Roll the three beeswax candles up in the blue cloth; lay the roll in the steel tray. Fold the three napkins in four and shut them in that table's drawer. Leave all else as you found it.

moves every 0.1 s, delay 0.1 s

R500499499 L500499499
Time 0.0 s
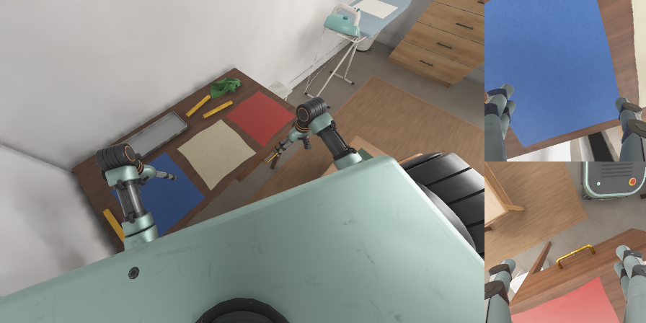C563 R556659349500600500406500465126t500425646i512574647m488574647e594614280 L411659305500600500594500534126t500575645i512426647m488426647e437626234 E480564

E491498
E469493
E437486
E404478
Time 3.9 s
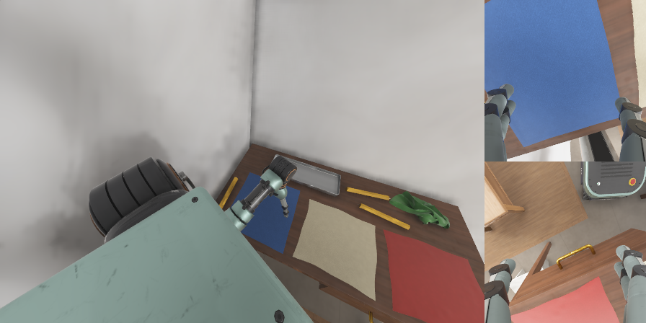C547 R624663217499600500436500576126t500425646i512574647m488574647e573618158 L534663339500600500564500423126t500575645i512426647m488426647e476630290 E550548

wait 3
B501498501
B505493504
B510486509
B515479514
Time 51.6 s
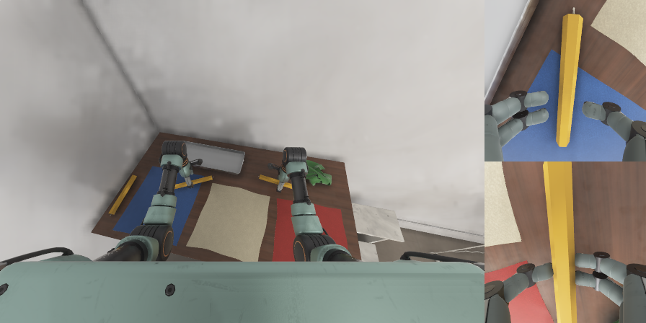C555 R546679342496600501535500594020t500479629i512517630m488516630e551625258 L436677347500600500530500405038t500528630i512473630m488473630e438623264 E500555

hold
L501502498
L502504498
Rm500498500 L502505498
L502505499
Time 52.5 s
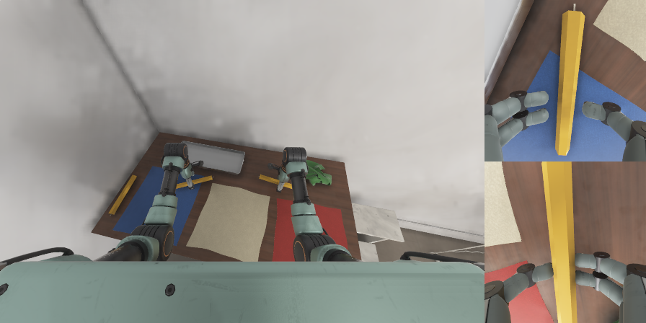C555 R546679342496600501535500594020t500479629i512517630m488517630e551625258 L437682347500600500530500405038t500528630i512473630m488473630e439623264 E500555

L502506498
L502505499501501500500
L502505499
L502506498
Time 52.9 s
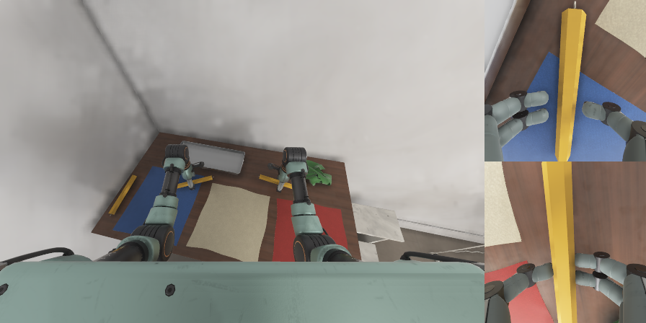C555 R546679342496600501535500594020t500479629i512517630m488517630e551625258 L437684347500600500529500404038t500528630i512473630m488473630e439623264 E500555

L502506498
L502504499
L502503499
L501503498
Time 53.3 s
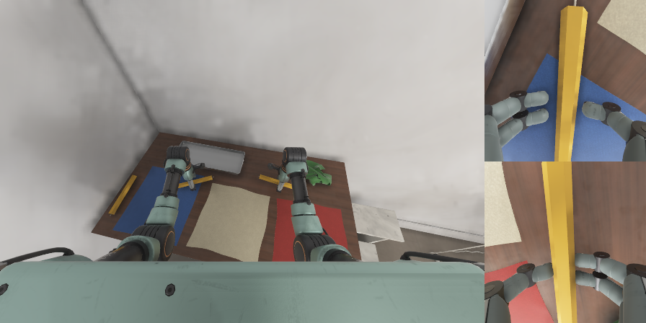C555 R546679342496600501535500594020t500479629i512517630m488517630e551625258 L437686347500600500529500404038t500528630i512473630m488473630e440623264 E500555

L501503498
L501502498
L501502498
L501502498
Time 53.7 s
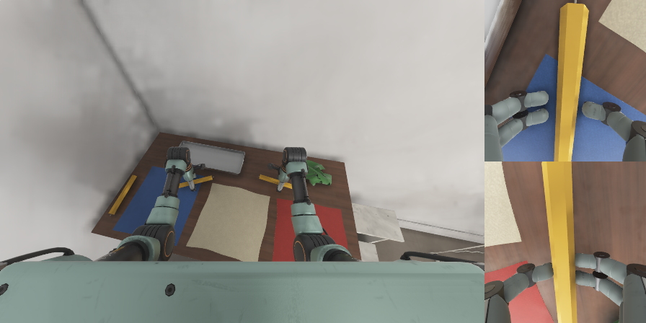C555 R546679342496600501535500594020t500479629i512517630m488517630e551625258 L437687347500600500529500404038t500528630i512473630m488473630e440623264 E500555

L501502498
L501502499
L501502499
L501502498
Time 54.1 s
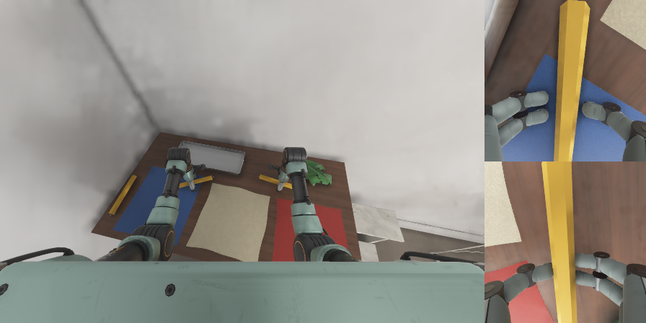C555 R546679342496600501535500594020t500479629i512517630m488517630e551625258 L437688347500600500529500404038t500528630i512473630m488473630e440623264 E500555

hold
L501501498
R501500498 L501499498
hold
hold
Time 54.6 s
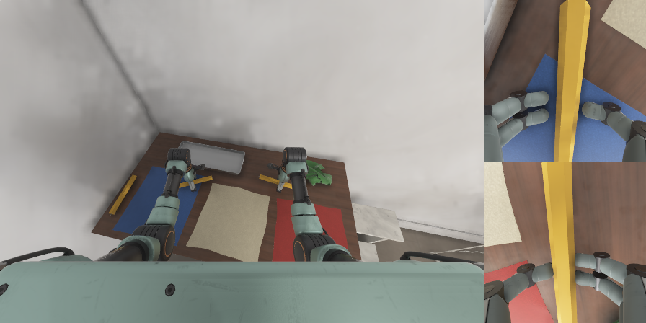C555 R546679342496600501535500594020t500479629i512517630m488517630e551625258 L437688347500600500529500404038t500528630i512473630m488473630e440623264 E500555

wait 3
Lt500495500i500505500m500505500
hold
Li500505500m500505500
Lt500497500i500505500m500505500
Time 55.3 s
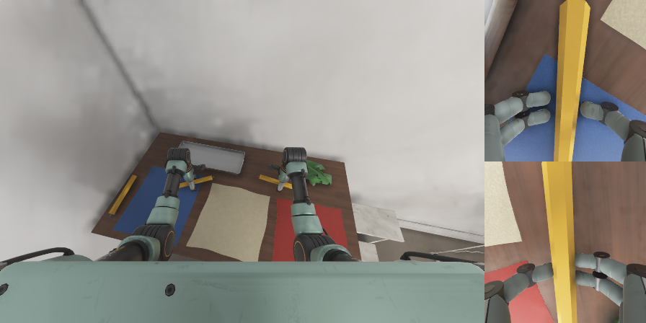C555 R546679341496600501535500594020t500479629i512517630m488517630e551625258 L437688347500600500529500404030t500524630i512477630m488477630e440623264 E500555

Li500505500m500505500
Lt500498500i500505500m500505500
Lt500497499i500505500m500505500
Lt500501499i500505500m500505500
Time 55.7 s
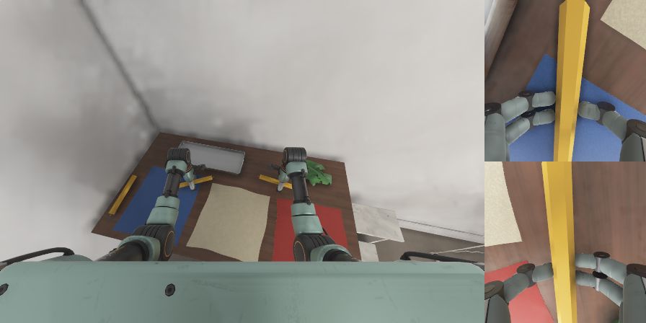C555 R546679341496600501535500594020t500479629i512517630m488517630e551625258 L437688347500600500529500404023t500522630i512482630m488482631e440623264 E500555

Lt500500499i500500499m500501500
Lt500497499i500501499m500501499
Li500500499
Lt500495499i500502500m500502499
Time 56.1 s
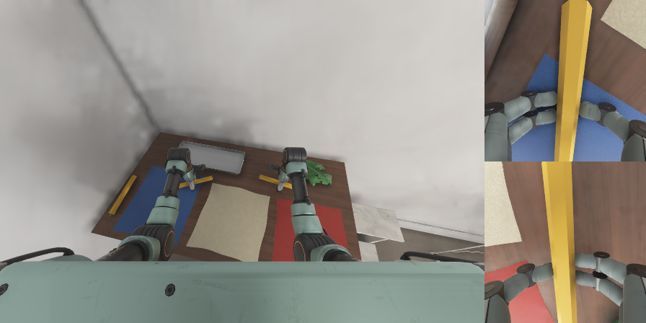C555 R546679341496600501535500594020t500479629i512517630m488517630e551625258 L437688347500600500529500404022t500522629i512483630m488483631e440623264 E500555

Lm500503499
Li500503499
hold
hold
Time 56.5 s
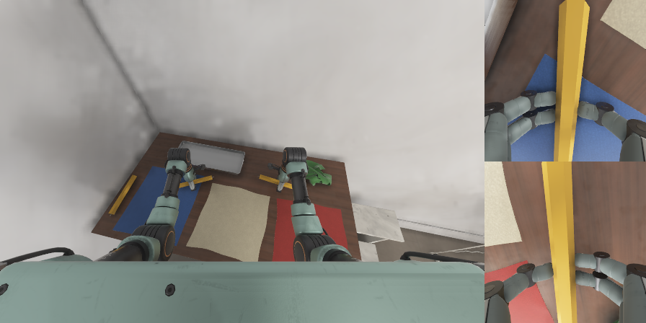C555 R546679341496600501535500594020t500479629i512517630m488517630e551625258 L437688347500600500529500404021t500521630i512483630m488483631e440623264 E500555

hold
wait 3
L501497498
L501495498
L501493498
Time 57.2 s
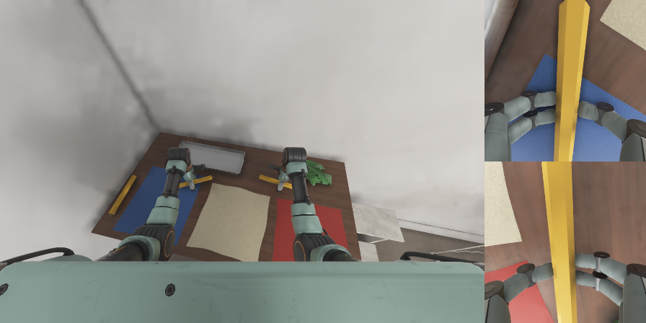C555 R546679341496600501535500594020t500479629i512517630m488517630e551625258 L437687347500600500529500404021t500521630i512483630m488483631e440623264 E500555

L501491498
L501491499
L501492499
L501492499
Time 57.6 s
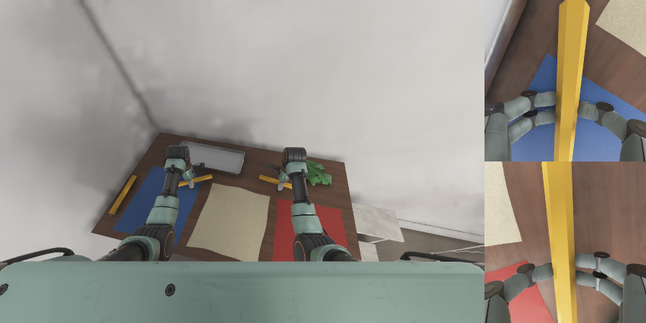C555 R546679341496600501535500594020t500479629i512517630m488517630e551625258 L437683347500600500529500404021t500521630i512483630m488483631e440623264 E500555

L501494498
L501497498
hold
L501499498
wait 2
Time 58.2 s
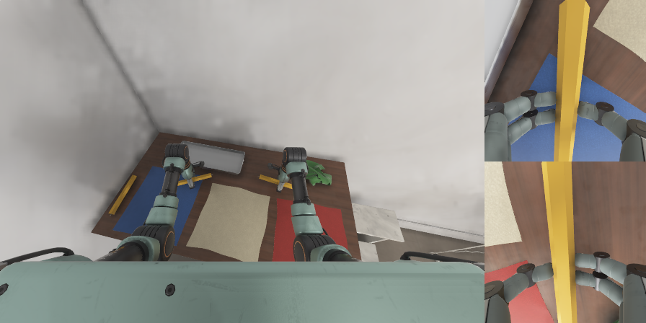C555 R546679341496600501535500594020t500479629i512517630m488517630e551625258 L437682347500600500529500404021t500521630i512483630m488483631e440624264 E500555

L497500494500501500500
L493500490500503500500
L490500487500504500500
L489500486500504500500
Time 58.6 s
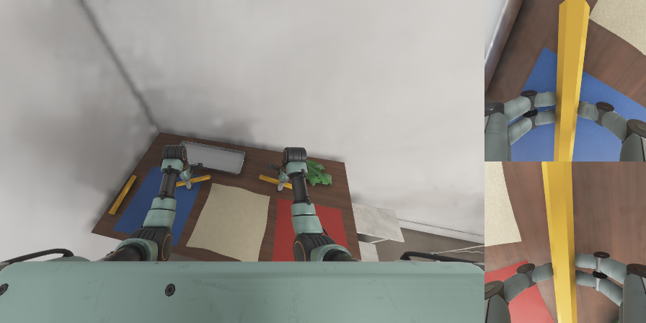C555 R546679341496600501535500594020t500479629i512517630m488517630e551625258 L434682344500600500526500403021t500521630i512483630m488483631e437625261 E500555

L488500484500504500500
L487499484500504500500
L486500483500504500500
L485500482500504501500
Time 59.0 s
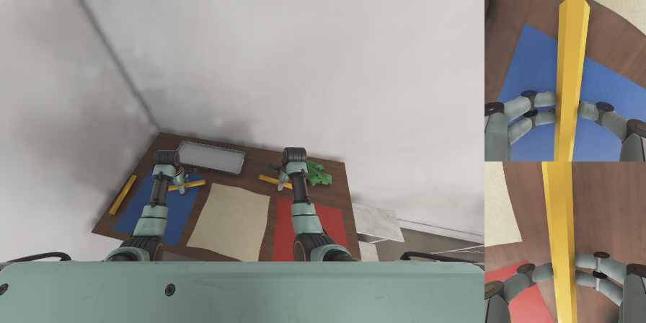C555 R546679341496600501535500594020t500479629i512517630m488517630e551625258 L428682337500600500519500402021t500521630i512483630m488483631e431626255 E500555

L485500482500505500500
L484500481500505500500
L484500481500505500500
L484500481500505500500
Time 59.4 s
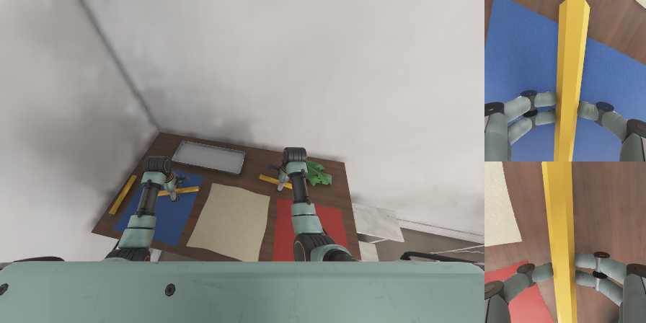C555 R546679342496600501535500594020t500479629i512517630m488517630e552625258 L420682329500600500511500401021t500521630i512483630m488483631e423626247 E500555

L484500481500506500500
L484500481500506501500
L484500482500506501500
L485500482499506500500
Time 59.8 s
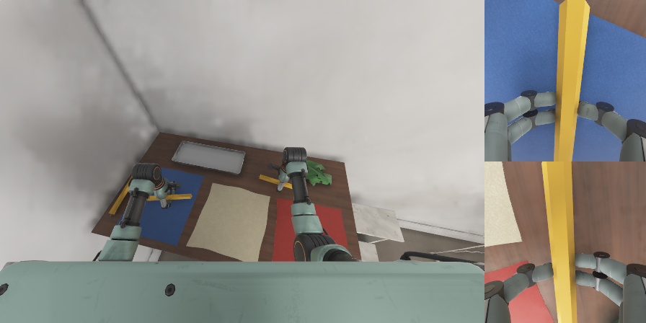C555 R546679342496600501535500594020t500479629i512517630m488517630e552625258 L414682322500600500503500400021t500521630i512483630m488483631e414624240 E500555

L487499484500506500500
L487500484500506500500
L488500485500506500500
L489500486500506500500
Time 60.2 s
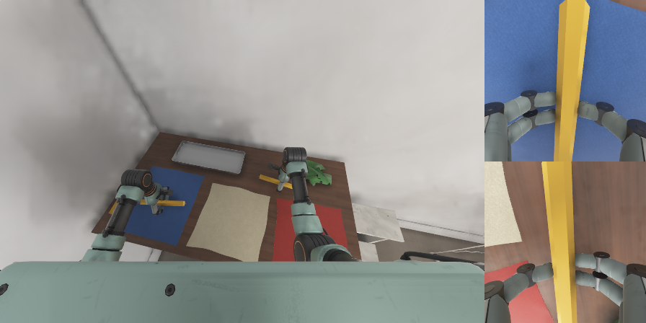C555 R547679342496600501535500594020t500479629i512517630m488517630e552625258 L408682316500600500492500400021t500521630i512483630m488483631e406621234 E500555

L490500489500507500500
L492500490500507500500
L494499492500507500500
L495500493500507501500
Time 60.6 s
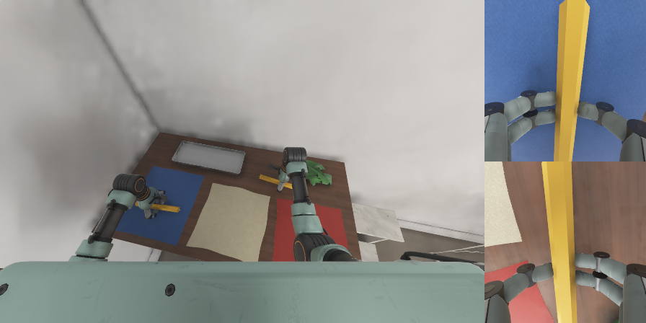C555 R547679342496600501535500594020t500479629i512517630m488517630e552625259 L404682312500600500483500401021t500521630i512483630m488483631e401618230 E500555

L497501495500504500500
L498502497500501500500
L499503497
L499505497
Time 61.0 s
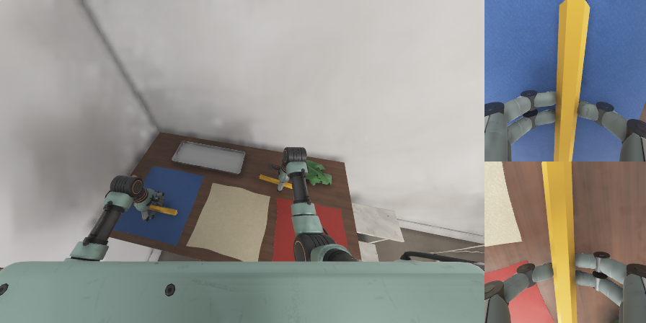C555 R547679342496600501535500594020t500479629i512517630m488517630e552625259 L403683311500600500479500402021t500521630i512483630m488483631e400617229 E500555

L499506497
L499506497
L499507497
L500507497
